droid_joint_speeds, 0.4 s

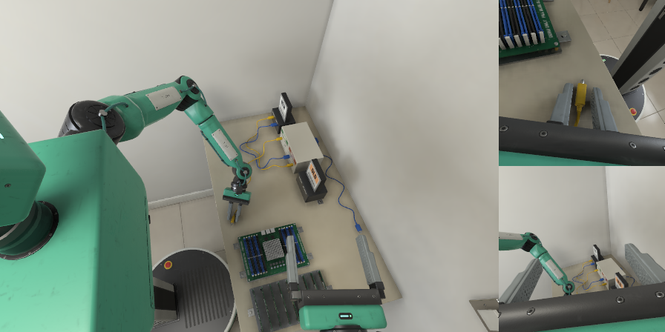R joints 31 29 -4 132 -87 67 -16, 471 -110 595, 25 96 -7, 97 -25 1, 110. L joints 47 50 -103 89 -51 46 -117, 347 184 11, -38 -70 -61, -88 48 0, 24. Torso joints 883. Base. Camera 317 -176 1019, 14 50 -85, 96 -26 0

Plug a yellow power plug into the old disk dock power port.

[0.00, 0.00, 0.00, -0.01, 0.00, 0.00, 0.00, 0.00, 0.00, 0.00, 0.00, 0.00, 0.00, 0.00, 0.00, 1.00, 0.000, 0.000, 0.000, 0.000]
